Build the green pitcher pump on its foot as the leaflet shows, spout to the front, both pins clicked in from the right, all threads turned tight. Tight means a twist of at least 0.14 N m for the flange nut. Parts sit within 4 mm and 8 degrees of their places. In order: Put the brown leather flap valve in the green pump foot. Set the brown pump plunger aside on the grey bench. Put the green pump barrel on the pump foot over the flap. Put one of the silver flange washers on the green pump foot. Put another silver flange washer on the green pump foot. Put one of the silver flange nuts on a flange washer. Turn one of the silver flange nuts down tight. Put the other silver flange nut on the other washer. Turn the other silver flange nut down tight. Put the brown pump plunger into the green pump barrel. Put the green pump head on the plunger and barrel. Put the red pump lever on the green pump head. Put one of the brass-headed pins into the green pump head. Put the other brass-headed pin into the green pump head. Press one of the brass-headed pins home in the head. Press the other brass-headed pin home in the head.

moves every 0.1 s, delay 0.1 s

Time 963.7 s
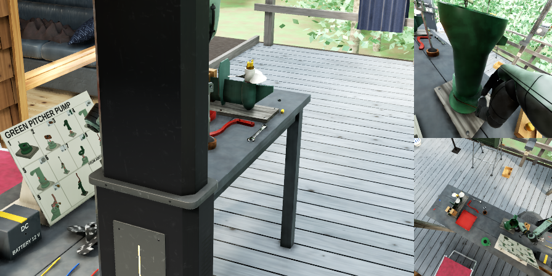C522 R457721725498593538600501502000t523541628i524567631m508553581r487549573e481647636

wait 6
Rt500501500i500498499
Rt501500500i500499500
Rt500499500i500501500
hold
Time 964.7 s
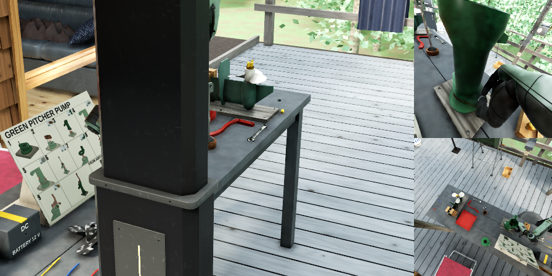C522 R457722725498593538600501502000t523541628i524568632m508553581r487549573e481647636

Rt500498500i500502500
Rt499496500i499506500m500500503r500499502
Rt500493500i499509499m500500505r500499505
Rt499495500i499507499m500500506r500499505
Rt500498500m499500505r500500504
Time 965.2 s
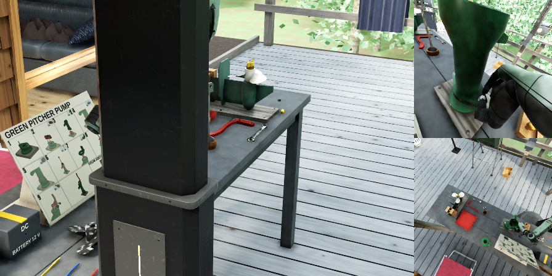C522 R457722725498593538600501502010t523535628i524576631m508552585r487548576e481647636

Rt500501500
Rr500500502
Rm500500501
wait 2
R500490500500501500500
